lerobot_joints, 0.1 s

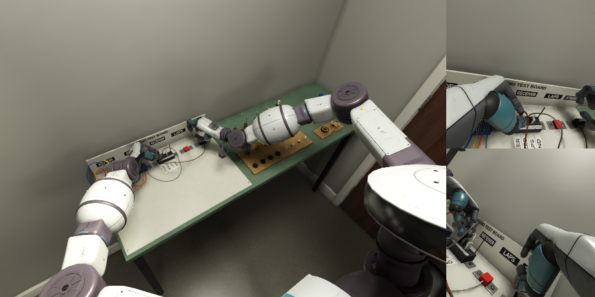R joints 114 30 -123 87 -31 -39 134, 932 -21 902, 63 29 -72, 66 29 69, 9, tips 24 37 133, 26 79 135, 8 54 93. L joints 98 46 -90 77 95 -21 45, 915 174 878, 5 -72 -69, -99 -12 5, 0, tips 22 -46 153, 24 -72 154, 9 -56 78. Torso joints 455. Base. Camera 178 356 1769, 52 -39 -76, -55 -83 5
{"right_j1.pos": 113.9, "right_j2.pos": 30.4, "right_j3.pos": -122.5, "right_j4.pos": 87.2, "right_j5.pos": -30.9, "right_j6.pos": -39.0, "right_j7.pos": 133.7, "right_grip.pos": 7, "right_thumb_x.pos": 23.9, "right_thumb_y.pos": 37.2, "right_thumb_z.pos": 132.8, "right_index_x.pos": 26.4, "right_index_y.pos": 78.7, "right_index_z.pos": 134.9, "right_middle_x.pos": 8.2, "right_middle_y.pos": 54.0, "right_middle_z.pos": 92.9, "left_j1.pos": 97.6, "left_j2.pos": 46.0, "left_j3.pos": -90.2, "left_j4.pos": 76.8, "left_j5.pos": 94.9, "left_j6.pos": -20.9, "left_j7.pos": 45.5, "left_grip.pos": 0, "left_thumb_x.pos": 21.8, "left_thumb_y.pos": -45.7, "left_thumb_z.pos": 152.9, "left_index_x.pos": 24.2, "left_index_y.pos": -71.6, "left_index_z.pos": 154.4, "left_middle_x.pos": 9.0, "left_middle_y.pos": -55.9, "left_middle_z.pos": 78.4, "t1.pos": 455.4, "forward.pos": 0.0, "left.pos": 0.0, "turn_left.pos": 0.0}

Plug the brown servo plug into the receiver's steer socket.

{"right_j1.pos": 113.9, "right_j2.pos": 30.4, "right_j3.pos": -122.5, "right_j4.pos": 87.2, "right_j5.pos": -31.0, "right_j6.pos": -38.9, "right_j7.pos": 133.8, "right_grip.pos": 7, "right_thumb_x.pos": 24.0, "right_thumb_y.pos": 37.2, "right_thumb_z.pos": 132.8, "right_index_x.pos": 26.5, "right_index_y.pos": 78.4, "right_index_z.pos": 134.8, "right_middle_x.pos": 8.2, "right_middle_y.pos": 54.1, "right_middle_z.pos": 93.0, "left_j1.pos": 97.2, "left_j2.pos": 45.8, "left_j3.pos": -90.1, "left_j4.pos": 76.5, "left_j5.pos": 94.9, "left_j6.pos": -20.6, "left_j7.pos": 45.2, "left_grip.pos": 0, "left_thumb_x.pos": 24.3, "left_thumb_y.pos": -57.6, "left_thumb_z.pos": 149.5, "left_index_x.pos": 26.1, "left_index_y.pos": -58.3, "left_index_z.pos": 149.7, "left_middle_x.pos": 9.0, "left_middle_y.pos": -55.9, "left_middle_z.pos": 78.2, "t1.pos": 455.4, "forward.pos": 0.0, "left.pos": 0.1, "turn_left.pos": 0.0}
